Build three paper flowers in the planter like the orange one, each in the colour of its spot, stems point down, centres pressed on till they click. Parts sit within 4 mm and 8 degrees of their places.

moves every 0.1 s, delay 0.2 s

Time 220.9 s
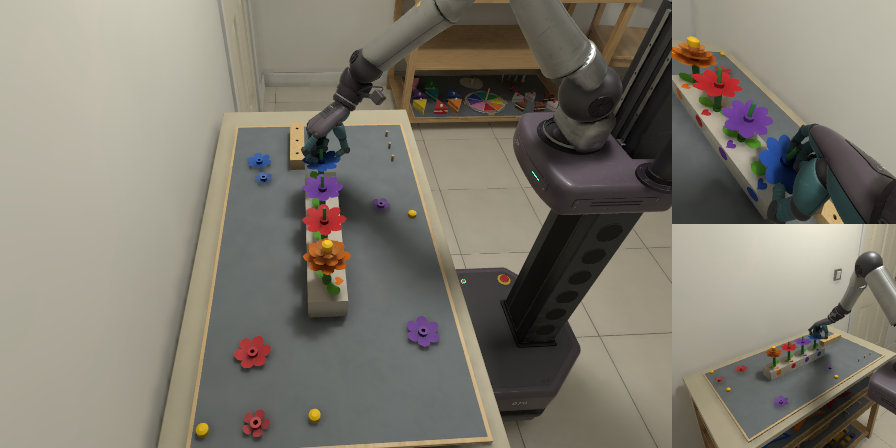C546 R499671468504598481410495457029t516516607i516577608m506544572r490541561l478539557e571559458

R502467500r499500502
R502465497r499500502l500500501
R507471488500498500500
R513479477500496501500r500500502
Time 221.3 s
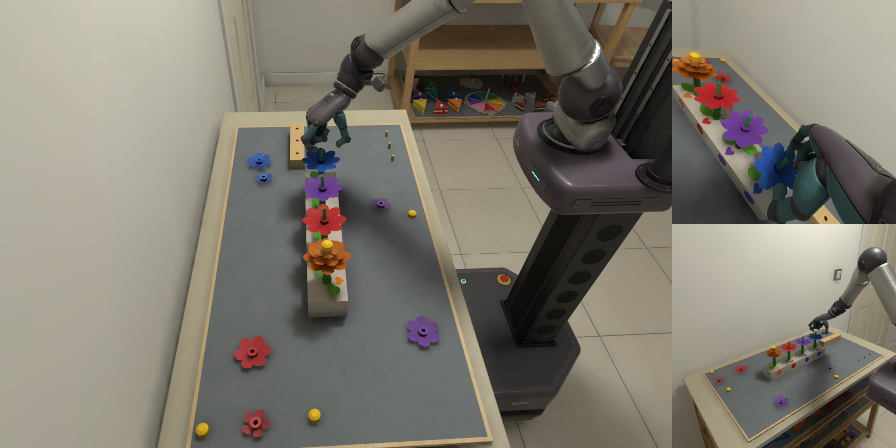C546 R499662468504598481410495457029t516516607i516577608m506544574r490541563l478539559e575556457

R520490463499493501500
R525497453499492501500
R529505446500491501500r500499501
R530509443500491501500
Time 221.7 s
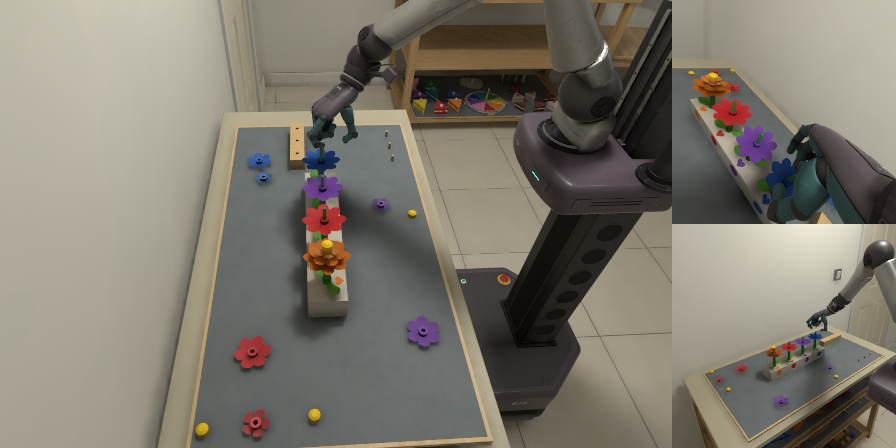C546 R504656458504598481413494452029t516516607i516577608m506544574r490541565l479539560e582550454

R531513443500490501500
R530515444499490500500
R530518444499490500500
R530519444499491501500
